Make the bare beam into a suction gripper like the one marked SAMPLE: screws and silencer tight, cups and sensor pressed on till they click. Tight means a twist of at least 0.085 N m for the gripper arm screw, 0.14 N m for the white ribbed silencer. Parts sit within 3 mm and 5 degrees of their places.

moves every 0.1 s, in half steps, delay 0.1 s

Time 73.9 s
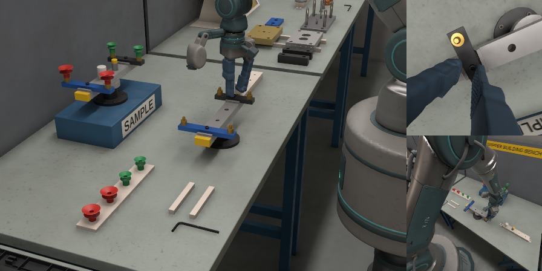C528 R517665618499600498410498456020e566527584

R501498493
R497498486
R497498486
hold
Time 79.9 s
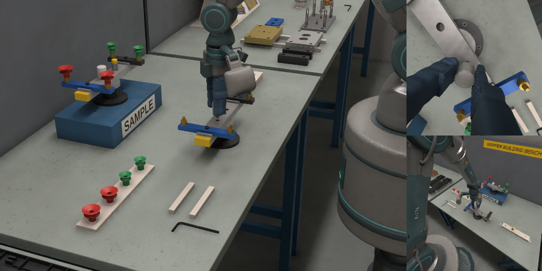C528 R507662582500600500531501405024e563522563

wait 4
R503498501
hold
hold
hold
R501506502
R501514502
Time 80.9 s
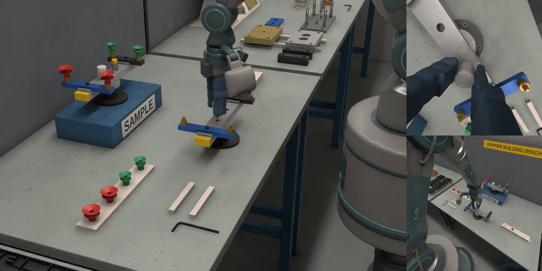C528 R507662582500600500531501405024e563522564

R501518502
R503514501
R502508499
hold
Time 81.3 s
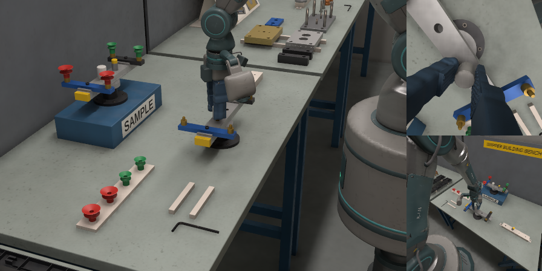C528 R507666583500600500531501405024e560524565

hold
R497502499500538500500
R493502499500578500500
R491502500500594500500
